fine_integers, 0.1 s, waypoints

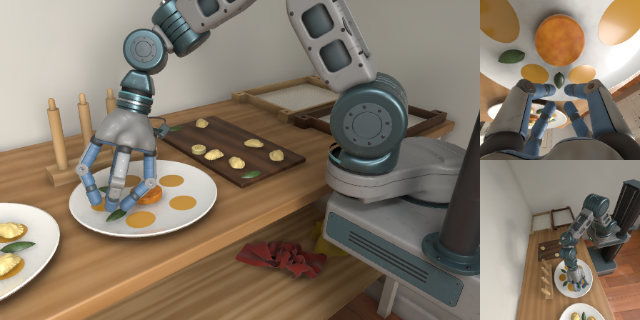R 405 470 49, -13 41 -90, -86 40 31, 29, tips 0 -24 157, 24 0 158, 0 24 157, -24 0 157. Base. Camera -176 720 435, 64 -62 -45, -68 -73 4
40496,47040,4905,-15328,25369,6562,2940,0,-2435,15715,2431,0,15759,0,2405,15724,-2423,0,15730,0,0,0

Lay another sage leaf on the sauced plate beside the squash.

39957,43593,8026,-15356,25360,6578,2884,0,-2491,15762,2345,0,15760,0,2329,15724,-2427,0,15722,10,0,0
